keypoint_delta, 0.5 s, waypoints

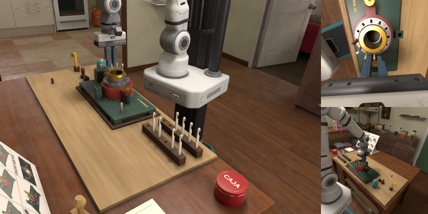R -175 372 983, -1 100 0, -83 -1 -56, 13. Camera 527, 3 49 87, 100 -5 0

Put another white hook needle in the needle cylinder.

R533485448506501490498501508
